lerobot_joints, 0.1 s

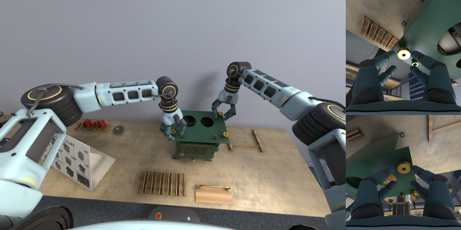R joints 80 31 -83 60 -87 97 -45, 547 -213 306, -24 8 -97, -28 -96 -1, 31, tips 18 -24 131, 19 24 131, -19 23 131, -19 -24 131. L joints 86 23 -94 92 -80 80 15, 427 14 305, -20 -15 -97, 61 -79 0, 32, tips 19 24 131, 19 -24 131, -19 -23 131, -19 23 131. Torso joints 849. Base. Camera 133 4 785, 64 4 -77, 6 -100 0
{"right_j1.pos": 80.5, "right_j2.pos": 30.6, "right_j3.pos": -83.4, "right_j4.pos": 59.6, "right_j5.pos": -87.2, "right_j6.pos": 97.4, "right_j7.pos": -44.9, "right_grip.pos": 28, "right_thumb_x.pos": 18.3, "right_thumb_y.pos": -23.7, "right_thumb_z.pos": 131.2, "right_index_x.pos": 18.6, "right_index_y.pos": 23.7, "right_index_z.pos": 131.4, "right_middle_x.pos": -18.6, "right_middle_y.pos": 23.3, "right_middle_z.pos": 130.7, "right_ring_x.pos": -18.6, "right_ring_y.pos": -23.5, "right_ring_z.pos": 131.0, "left_j1.pos": 85.5, "left_j2.pos": 23.5, "left_j3.pos": -94.5, "left_j4.pos": 92.0, "left_j5.pos": -80.4, "left_j6.pos": 79.9, "left_j7.pos": 14.6, "left_grip.pos": 28, "left_thumb_x.pos": 18.7, "left_thumb_y.pos": 23.9, "left_thumb_z.pos": 130.9, "left_index_x.pos": 18.6, "left_index_y.pos": -23.9, "left_index_z.pos": 131.5, "left_middle_x.pos": -18.6, "left_middle_y.pos": -23.1, "left_middle_z.pos": 131.2, "left_ring_x.pos": -18.6, "left_ring_y.pos": 23.1, "left_ring_z.pos": 131.1, "t1.pos": 849.1, "forward.pos": 0.0, "left.pos": 0.0, "turn_left.pos": 0.0}

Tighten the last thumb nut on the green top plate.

{"right_j1.pos": 82.5, "right_j2.pos": 27.9, "right_j3.pos": -87.2, "right_j4.pos": 59.4, "right_j5.pos": -92.2, "right_j6.pos": 100.4, "right_j7.pos": -76.9, "right_grip.pos": 28, "right_thumb_x.pos": 18.2, "right_thumb_y.pos": -23.6, "right_thumb_z.pos": 131.1, "right_index_x.pos": 18.6, "right_index_y.pos": 23.6, "right_index_z.pos": 131.5, "right_middle_x.pos": -18.6, "right_middle_y.pos": 23.1, "right_middle_z.pos": 130.8, "right_ring_x.pos": -18.6, "right_ring_y.pos": -22.9, "right_ring_z.pos": 131.3, "left_j1.pos": 86.0, "left_j2.pos": 27.8, "left_j3.pos": -95.3, "left_j4.pos": 98.8, "left_j5.pos": -85.8, "left_j6.pos": 71.5, "left_j7.pos": 51.4, "left_grip.pos": 28, "left_thumb_x.pos": 18.7, "left_thumb_y.pos": 24.3, "left_thumb_z.pos": 130.9, "left_index_x.pos": 18.6, "left_index_y.pos": -23.8, "left_index_z.pos": 131.6, "left_middle_x.pos": -18.6, "left_middle_y.pos": -22.7, "left_middle_z.pos": 131.1, "left_ring_x.pos": -18.6, "left_ring_y.pos": 22.3, "left_ring_z.pos": 130.4, "t1.pos": 849.1, "forward.pos": 0.0, "left.pos": 0.0, "turn_left.pos": 0.0}
